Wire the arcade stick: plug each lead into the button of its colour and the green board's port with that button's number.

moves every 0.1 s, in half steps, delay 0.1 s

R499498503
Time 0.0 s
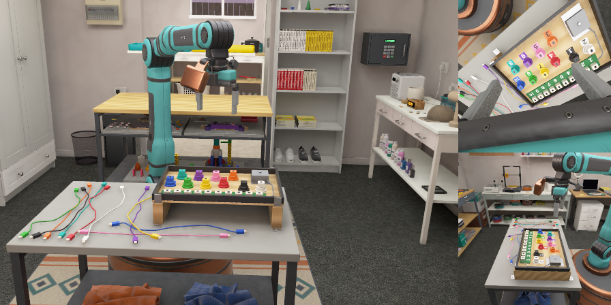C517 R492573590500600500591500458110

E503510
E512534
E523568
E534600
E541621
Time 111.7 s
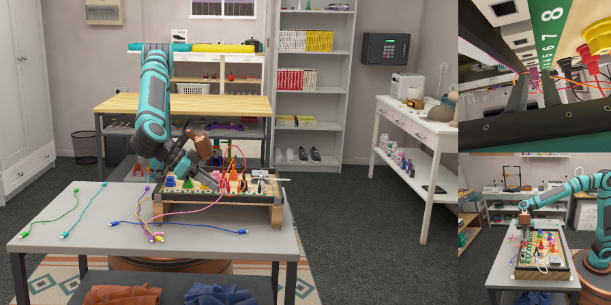C517 R494618544581559501499500600021

R494478502
R488456502498500502500
R478432498498500512500
R472416494498500526500
R464414480500498546500
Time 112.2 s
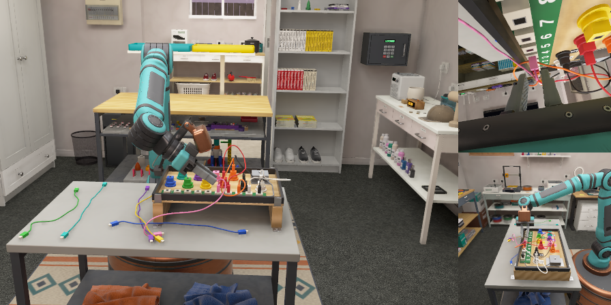C517 R492612543579561501499500600021

R460418466499496564500
R459442449499496576500
R457470437498496582500
R456498433495498584500
R452516432495496584500
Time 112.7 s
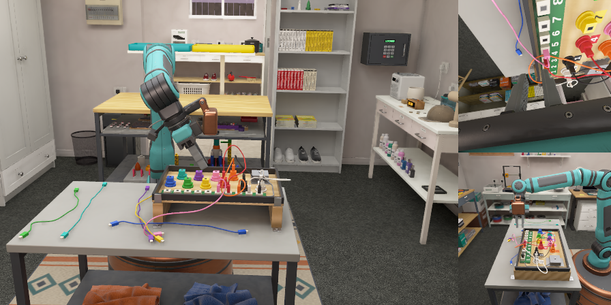C517 R484600535545589502496500600021

R452530438495496586500
R452540442494496584500
R454552448494496582500
R460560458494496574500
R470566470494496564500
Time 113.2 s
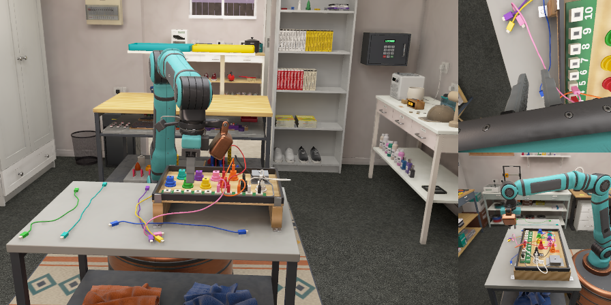C517 R475607523491600499494500600021

R479564481497496550500
R489554491498498534500
R494540496499498520500
R498524500
hold
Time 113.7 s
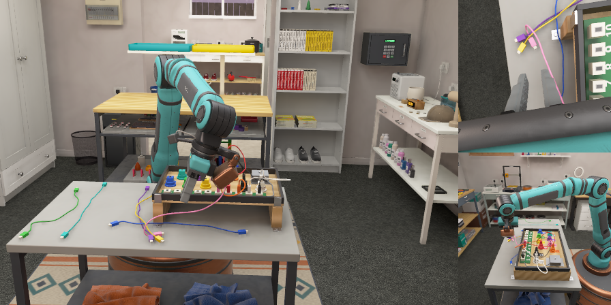C517 R472618519463593497492500600021

hold
hold
hold
R492498501500512500500
R484498501500524502500
R476498500500540504500
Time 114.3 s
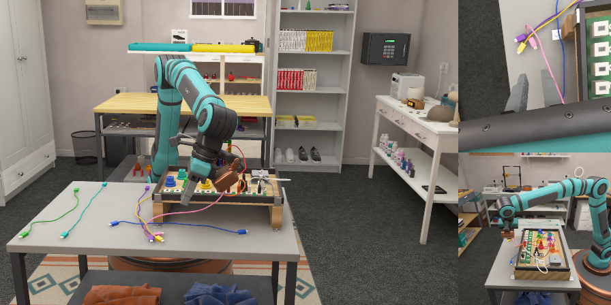C517 R472620519462593497493500600021

R472498499500552504500
R470496499500566506500
R468496497503578508500
R467496498503586507500
R466496498504590507500
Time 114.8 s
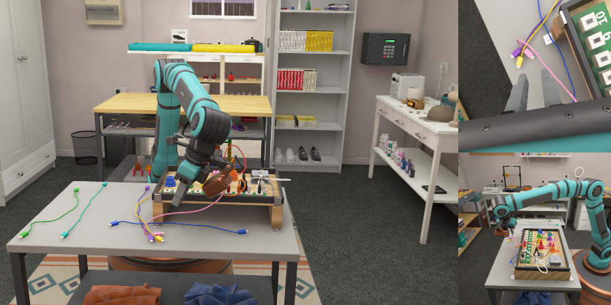C517 R467620518461591511529500596021

R469496498505590507500
R469496500507590508500
R472498499508590507500
R472498500508590506500
R471496498508590503500
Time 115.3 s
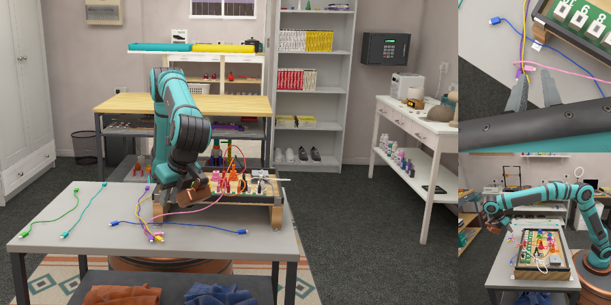C517 R461620518470589533575500566021

R470496499508592502500
R472496499508592501500
R473498500510590501500
R472500499510590500500
R472502499510590498500
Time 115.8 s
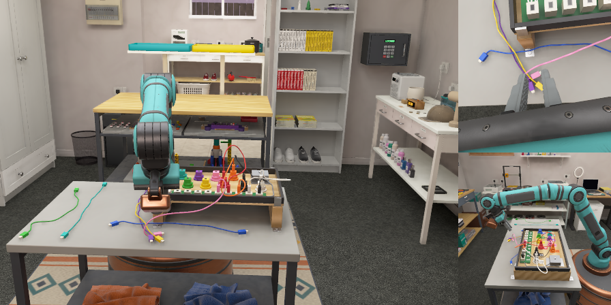C517 R455620517498586550600500504021

R472504498508592497500
R473506499507592496500
R475512500507590495500
R475516499506590495500
R477520498506586494500
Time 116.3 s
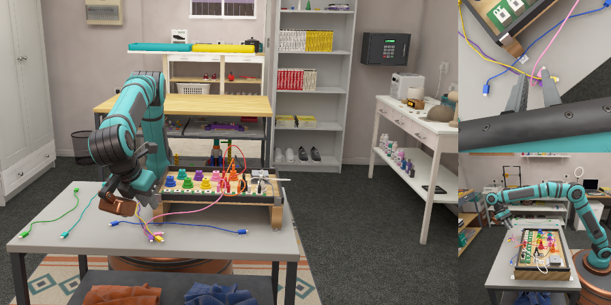C517 R450622516530583546584500445021

R483524499505580493500
R487524499503570494500
R492524501504556495500
R495522501502538497500
R496520503501522498500
